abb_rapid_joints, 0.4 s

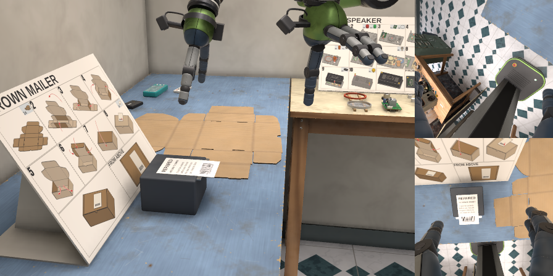R joints -18 14 88 34 -81 106, 569 -7 1027, 17 -3 -98, -1 -100 3, 126, tips 0 -80 143, 12 78 144, -12 78 144. L joints -31 -12 125 4 -107 147, 303 135 1065, -23 49 -84, 36 -76 -54, 126, tips 0 102 128, 12 -101 129, -12 -101 129. Torso joints 828. Base. Camera 421 873 1252, 12 -93 -35, -99 -13 -1
T_ROB_R: MoveAbsJ [-17.9,14.1,87.8,33.7,-81.0,105.6], vmax, fine, tool0;
T_ROB_R: g_MoveTo 126.1;
T_ROB_R: Set_thumb [0.0,-79.6,142.8];
T_ROB_R: Set_index [11.5,78.0,144.3];
T_ROB_R: Set_middle [-11.5,78.0,144.3];
T_ROB_L: MoveAbsJ [-30.7,-12.3,124.9,4.2,-106.6,147.3], vmax, fine, tool0;
T_ROB_L: g_MoveTo 126.1;
T_ROB_L: Set_thumb [0.0,101.5,127.8];
T_ROB_L: Set_index [11.5,-100.9,129.5];
T_ROB_L: Set_middle [-11.5,-100.9,129.5];
Set_torso [828.1];
Set_base [0.0,0.0,0.0];

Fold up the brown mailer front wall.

T_ROB_R: MoveAbsJ [-18.0,14.2,87.7,33.7,-81.0,105.8], vmax, fine, tool0;
T_ROB_R: Set_index [11.5,78.2,144.2];
T_ROB_R: Set_middle [-11.5,78.2,144.2];
T_ROB_L: MoveAbsJ [-30.5,-12.5,124.9,4.2,-106.5,147.1], vmax, fine, tool0;
T_ROB_L: Set_thumb [0.0,102.9,126.5];
T_ROB_L: Set_index [11.5,-102.4,128.1];
T_ROB_L: Set_middle [-11.5,-102.4,128.1];
Set_base [3.0,-92.4,0.3];
